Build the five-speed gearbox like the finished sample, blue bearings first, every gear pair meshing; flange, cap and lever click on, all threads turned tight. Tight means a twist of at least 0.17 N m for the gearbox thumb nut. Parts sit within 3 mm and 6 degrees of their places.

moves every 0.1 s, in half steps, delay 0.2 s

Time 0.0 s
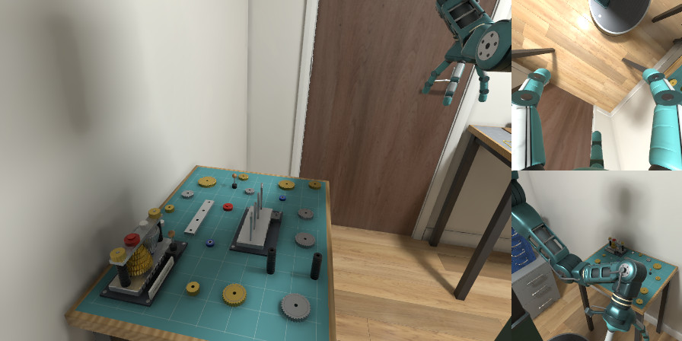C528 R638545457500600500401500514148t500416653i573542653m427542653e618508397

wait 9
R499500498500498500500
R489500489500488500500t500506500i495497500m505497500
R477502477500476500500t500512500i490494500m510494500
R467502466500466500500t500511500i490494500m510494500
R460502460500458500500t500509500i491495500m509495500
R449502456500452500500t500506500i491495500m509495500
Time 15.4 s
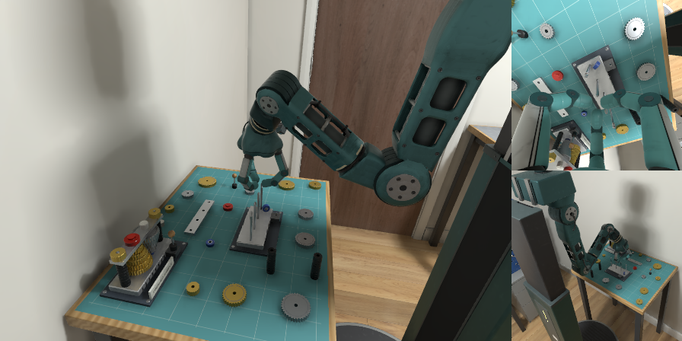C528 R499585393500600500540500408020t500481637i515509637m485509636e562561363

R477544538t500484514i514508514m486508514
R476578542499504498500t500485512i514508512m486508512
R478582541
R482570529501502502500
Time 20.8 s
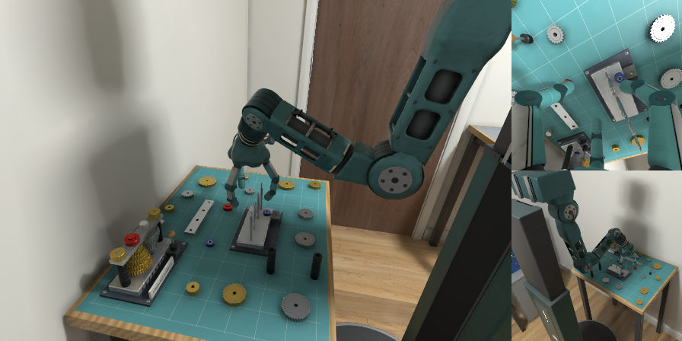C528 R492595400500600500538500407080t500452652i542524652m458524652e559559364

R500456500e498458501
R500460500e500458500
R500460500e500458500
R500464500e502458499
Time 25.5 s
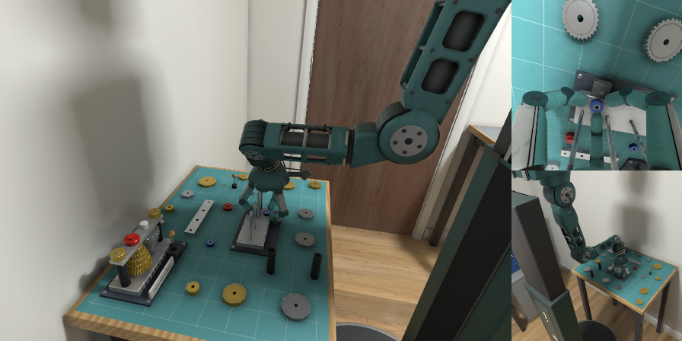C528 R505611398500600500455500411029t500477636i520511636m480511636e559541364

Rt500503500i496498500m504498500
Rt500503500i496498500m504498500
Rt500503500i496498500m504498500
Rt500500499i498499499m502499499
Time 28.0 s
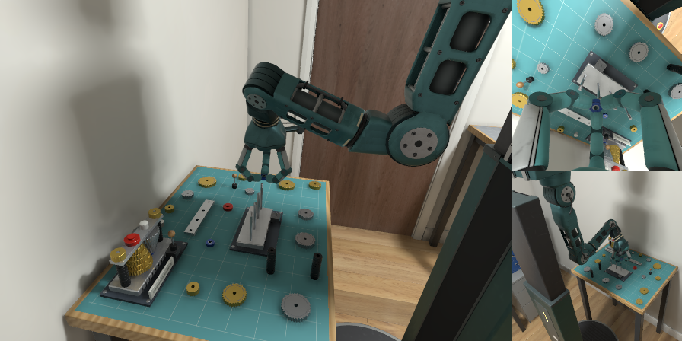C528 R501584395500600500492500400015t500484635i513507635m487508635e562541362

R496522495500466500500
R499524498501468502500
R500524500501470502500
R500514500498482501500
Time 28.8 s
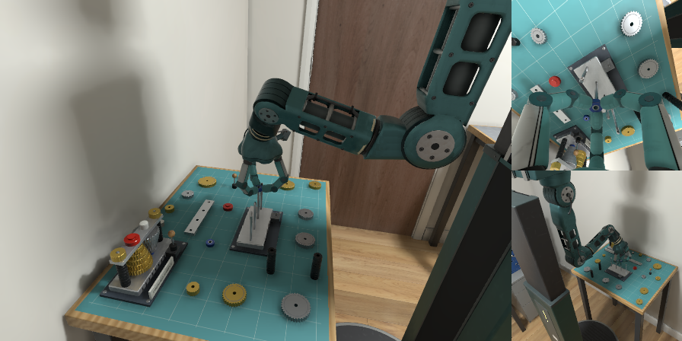C528 R499590393501600500532499405015t500484635i513507635m487508635e568541361

R500504500
R502510499
R502514499
R500512500
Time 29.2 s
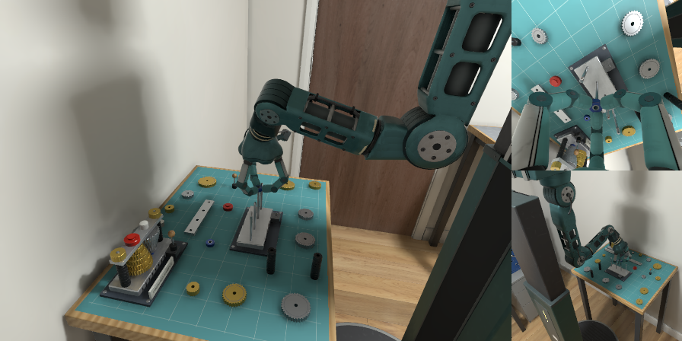C528 R499591393500600500531500405015t500484635i513507635m487508635e568541361

R500508500i491494494m510493493
Ri491494493m510493492
R500504500499500498500
hold
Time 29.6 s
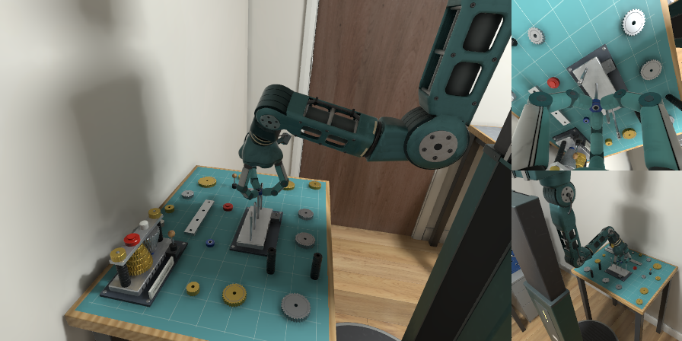C528 R499593393500600500531500405015t500484635i513507635m487508635e569541361

hold
Rt500505497i493495495m508495494
Rt500502499i497498498m503498498
Rt500499500i501500500m499500500
hold
Rt500498500i502501500m498501500
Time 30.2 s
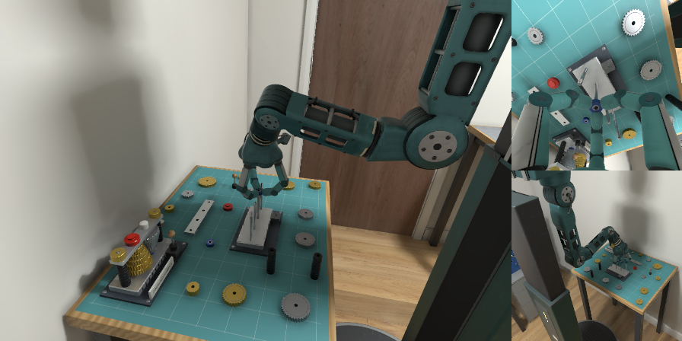C528 R499593393500600500532500405015t500483635i513508635m487508635e568541361

Rt500498500
Rt500498500
hold
R500498500t500500501i502501501m498501501
R498488501t500500501
R498480501i502501501
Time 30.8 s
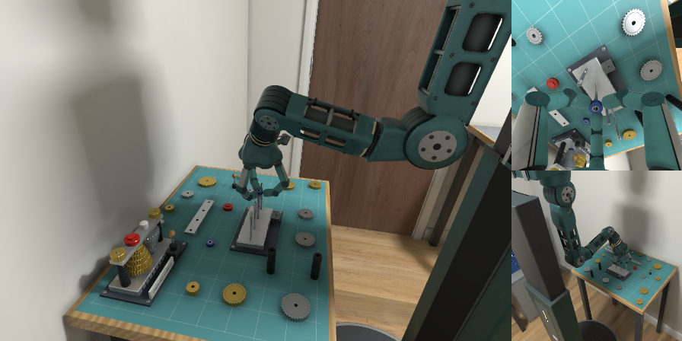C528 R499593393500600500531500405020t500480635i515509635m485509635e568541361

R498476501
R501478502t500499500
R500486500
R500496500
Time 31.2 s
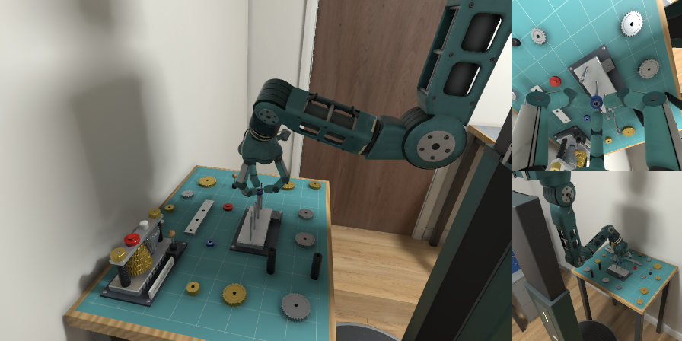C528 R499590393500600500531500405023t500480636i517510636m483510636e568541361

hold
hold
R500502500t500505500i496498500m504498500
hold
R500504500m504498500
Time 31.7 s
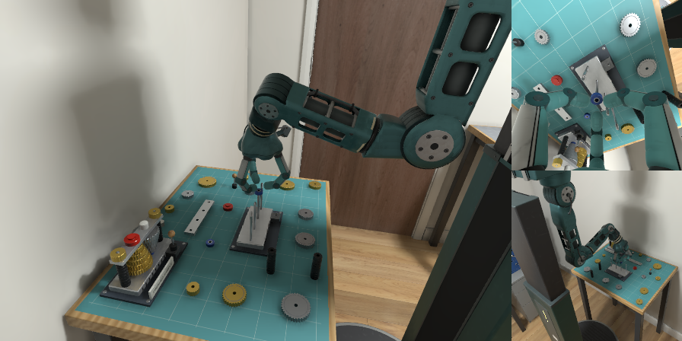C528 R499588393500600500531500405024t500479636i517510636m483510636e568541361

Rt500499500i499500500m501500500
R500504500t500500499i499499499m501499499
Rt500501500i499499500m502499500
R500504500t500501500m501499499
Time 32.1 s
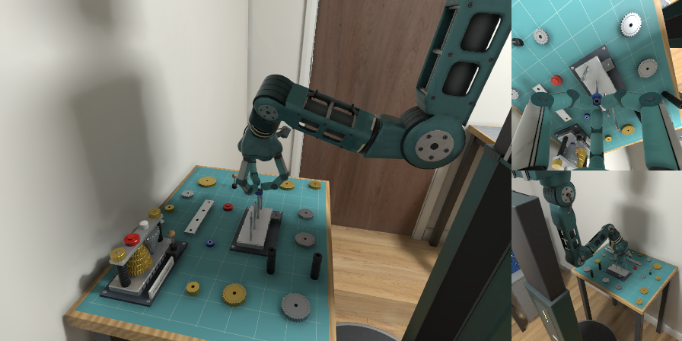C528 R499589393500600500532500405015t500484636i514508636m487508636e568541361

Ri499499500
R500502500t500501501i499499501m500500501
R500502500t500501500i499499499m501499500
R500506500
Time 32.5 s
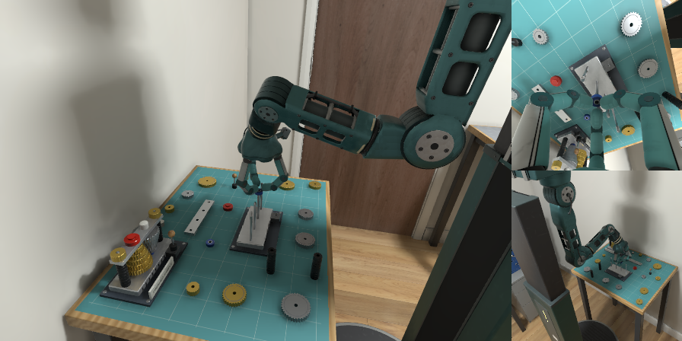C528 R499589393501600500531500405013t500484636i513507636m488507635e568541361

R500510500i499499500m501500500
R500514500t500501500i499499500m501500500
R500516500i500500501
R502524499i499500500
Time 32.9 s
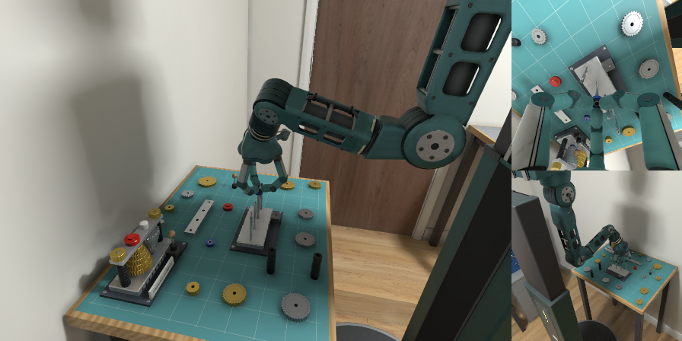C528 R499591393500600500531500405011t500486635i511507635m489506636e568541361

R502530499
R502536499
R500540500
R502542499
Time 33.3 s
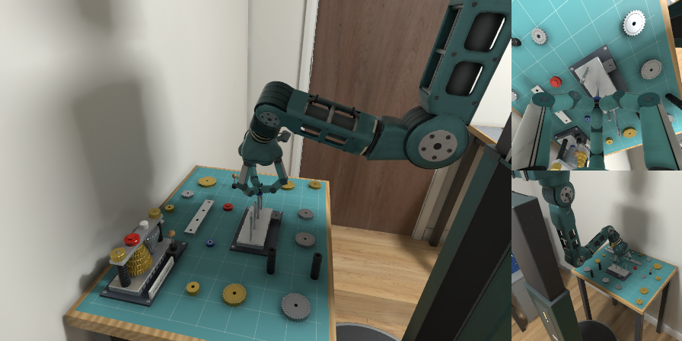C528 R499592393499600501531501405009t500488634i511506634m490506634e568541361

R502542499
R502546499
R502544499
R502542499
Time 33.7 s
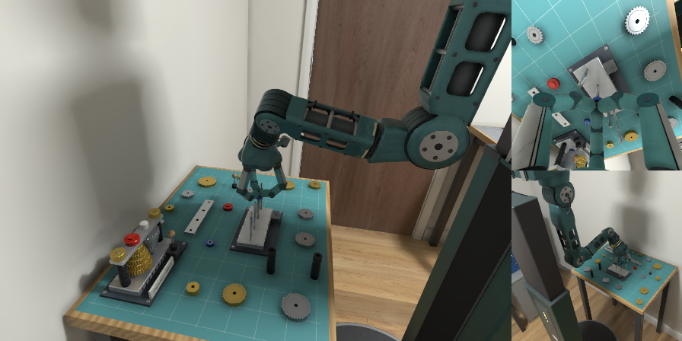C528 R499595393499600501532501405006t500488633i509505632m490506632e568541361

R502542499
R502544499
R502544499
R503542501
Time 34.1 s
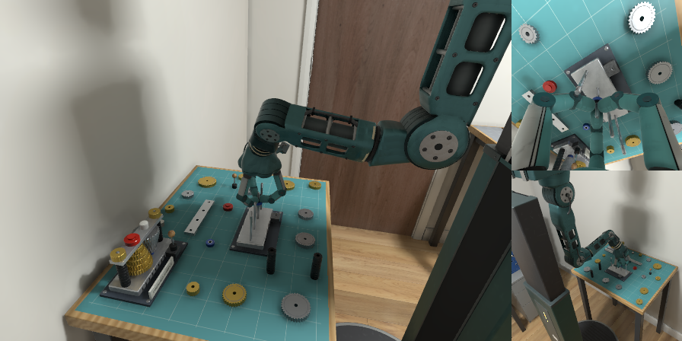C528 R499599393499600501532501405006t500488633i509505632m490506632e568541361

R503542501
R502542499499500498500
R502544499
R502544499
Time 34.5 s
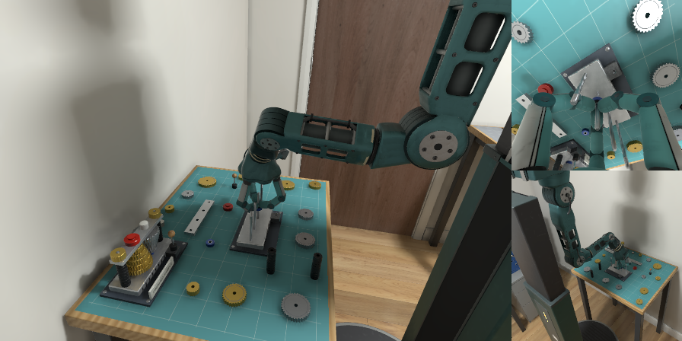C528 R499603393499600501532501405006t500488633i509505632m490506632e568541361

R502542499
R502542499
R502542499
R503538501
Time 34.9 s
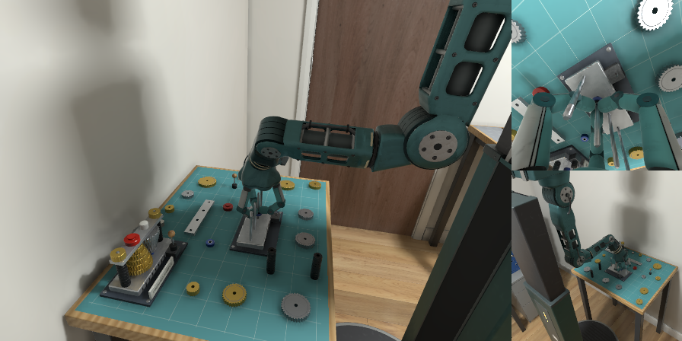C528 R499607393499600501532501405006t500488633i509505632m490506632e568541361

R503532501
hold
hold
R502512499t500497503i502501504m498501503
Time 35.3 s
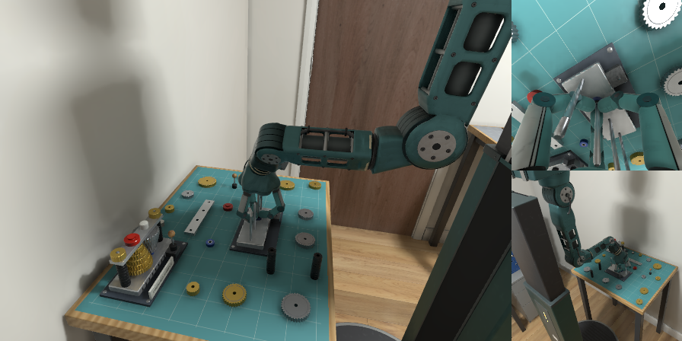C528 R499610393499600501532501405006t500488633i509505632m490506632e567541361

R502496499t500493504i506503505m495503504
R502476499t500490503i509505504m491505503
R500454500t500490502i510506502m491505502
R502430499
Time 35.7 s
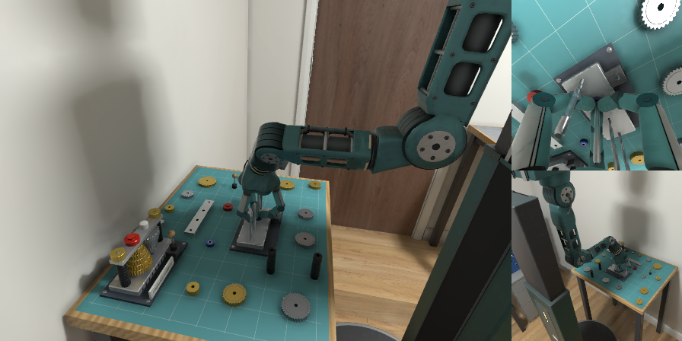C528 R499610393500600500532500405009t500486634i511506634m489506634e568542361

R502418499500498500500
R491426495500486500500
R479446487499474498500
R465468478499468498500
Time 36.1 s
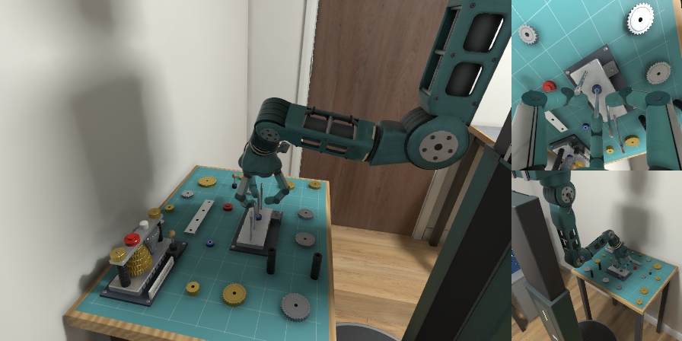C528 R499596393500600500532501405030t500477636i520512636m481511636e569542361

R455486469500466500500
R451498466500466500500
R451504466500466500500
R454516467498466501500
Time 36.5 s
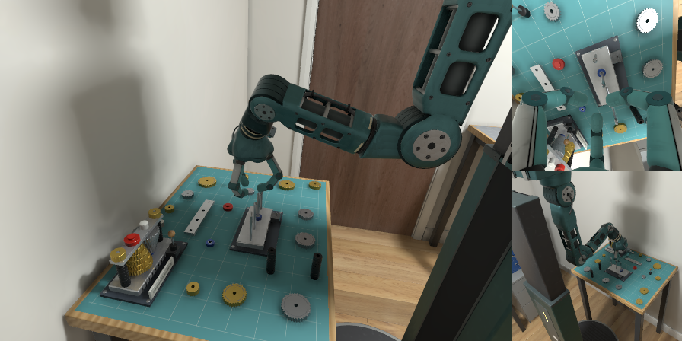C528 R494588390500600500549500413031t500476636i520512636m480511636e565541361

R455526469498466501500
R458534472500466500500
R461538473500466500500
R466542475498464501500
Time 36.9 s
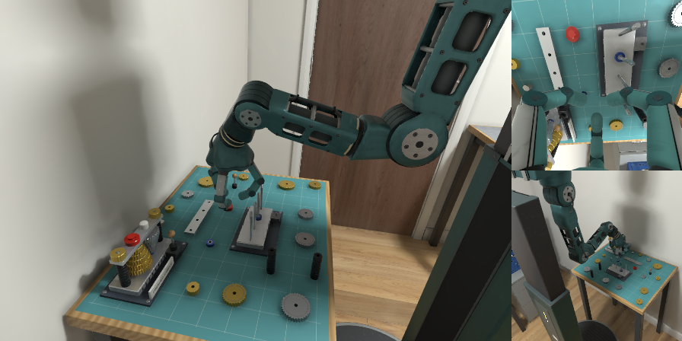C528 R482591381501600500572500430031t500476636i521512636m480511636e560541362

R467544479499464503500
R473550483499466503500
R481552486499468503500
R490550491500472500500
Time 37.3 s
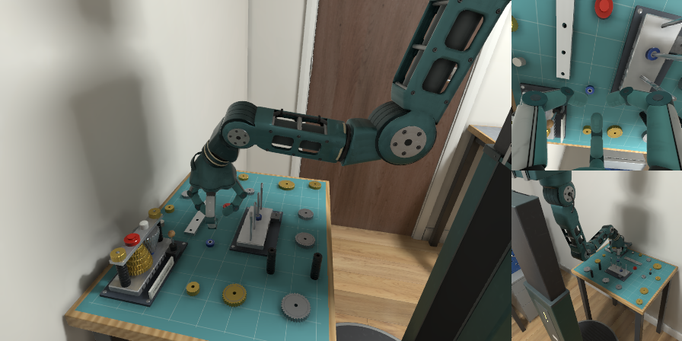C528 R474600376501600500588500452031t500476636i521512636m480511636e555540362

R497544497500480500500
R498526501501490502500
R500508500
hold
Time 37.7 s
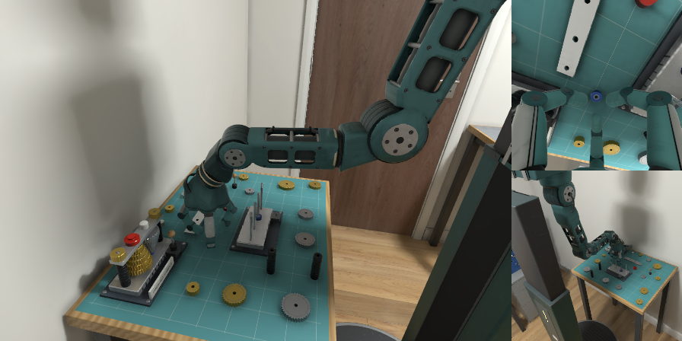C528 R472610374501600500596499470031t500476636i521512636m480511636e552540362

hold
R500508500498500501500
R500516500
R500520500
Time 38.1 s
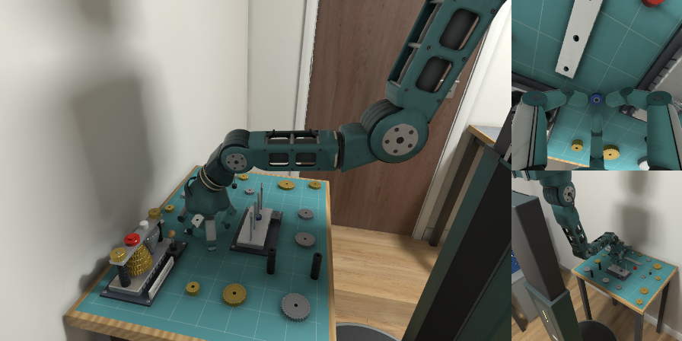C528 R472611374500600501596500472031t500476636i521512636m480511636e553540362

R500516500
R500512500
R500508500
R500506500
